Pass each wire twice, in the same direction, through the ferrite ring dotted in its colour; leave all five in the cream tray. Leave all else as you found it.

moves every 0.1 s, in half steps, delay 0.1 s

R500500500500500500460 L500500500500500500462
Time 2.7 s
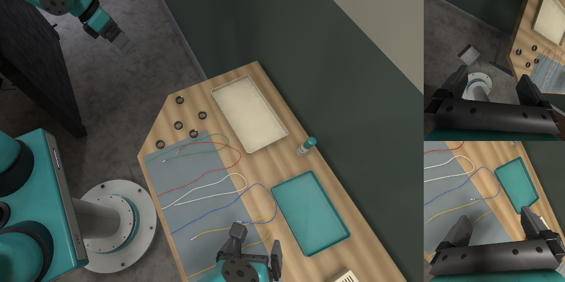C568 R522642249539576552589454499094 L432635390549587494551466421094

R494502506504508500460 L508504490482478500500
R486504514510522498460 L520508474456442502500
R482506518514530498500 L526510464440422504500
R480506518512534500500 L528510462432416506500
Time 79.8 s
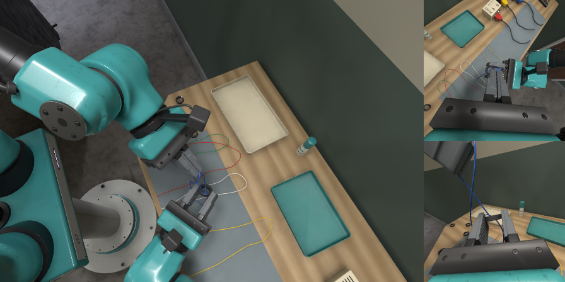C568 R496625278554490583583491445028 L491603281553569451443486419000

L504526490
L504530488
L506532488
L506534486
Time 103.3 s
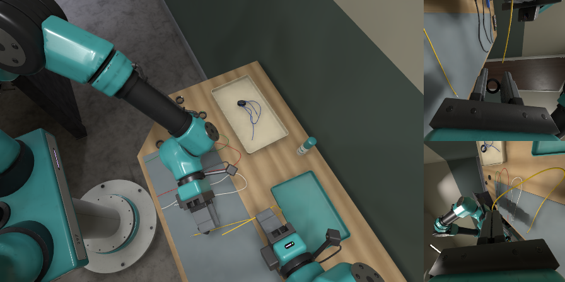C568 R527637267461544581523590462000 L498645258540514409475407475027

R492514522
R484514520
R478510512
R476508508
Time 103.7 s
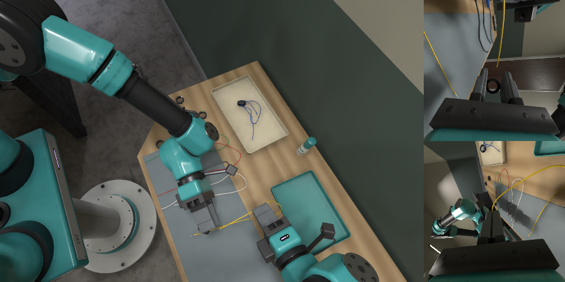C568 R525639270461544581523590463000 L498645258540514409475407475027

R476508508500500502500
R476506508
R480504506
R488502502
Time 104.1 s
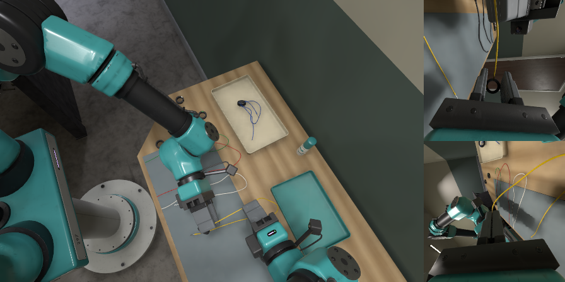C568 R519641272461543581523590463000 L498645258540514409475407475027

R492502502
hold
hold
hold
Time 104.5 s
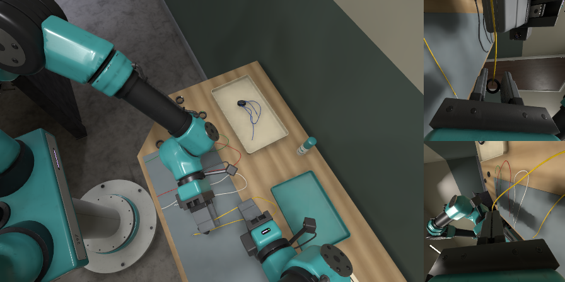C568 R517641272461544581523590463000 L498645258540514409475407475027

R494504486
R488506472
R482506470502502500500
R476508472504502498500
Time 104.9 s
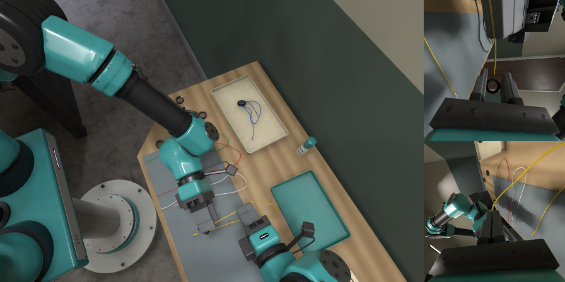C568 R516642269461544581522590463000 L498645258539514409475407475027

R466510468510508498500
R456512466518514498500 L500500500498500504500
R452512464522516498500 L500502500492500514500
R456512468520516496512 L502504500486500522500
